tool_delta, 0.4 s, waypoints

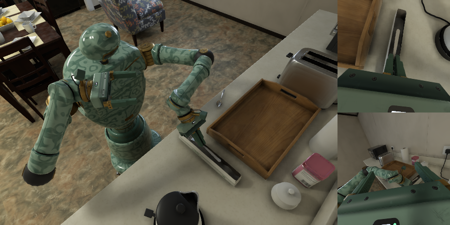R -142 427 436, 99 7 12, 12 1 -99, 110. L 91 721 389, 43 77 -48, -74 0 -67, 6. Camera 796, -5 79 61, 100 6 0

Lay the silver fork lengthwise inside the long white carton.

R500500500500500500500 L485499521500484501494
